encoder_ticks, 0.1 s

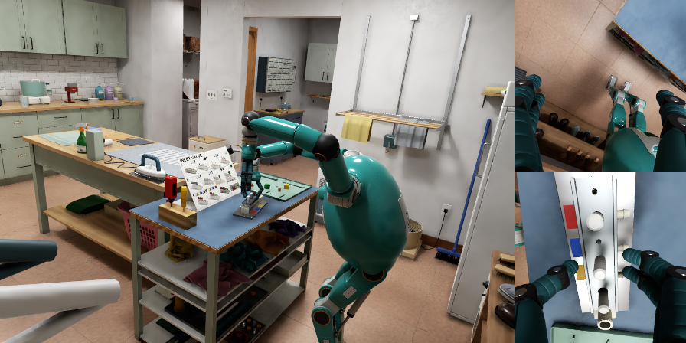R joints 109 38 -78 77 95 -87 62, 554 -37 907, 0 1 -100, 100 1 0, 51, tips 0 -34 145, 12 33 146, -12 34 147. L joints 22 135 7 91 -45 95 -58, 398 425 1156, 0 0 -100, 35 -94 1, 126, tips 0 75 145, 12 -74 147, -12 -74 147. Torso joints 425. Base. Camera -93 1633 1597, 33 -90 -29, -93 -37 7
3292,2486,1165,2927,3126,1056,2749,51,0,-34,145,12,33,146,-12,34,147,2300,3589,2129,3078,1534,3129,1389,126,0,75,145,12,-74,147,-12,-74,147,425,0,0,2048

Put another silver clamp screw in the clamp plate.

3316,2491,1181,2922,3143,1026,2746,51,0,-34,145,12,34,146,-12,33,147,2300,3590,2130,3078,1534,3129,1389,126,0,75,145,12,-74,147,-12,-74,147,425,0,0,2048
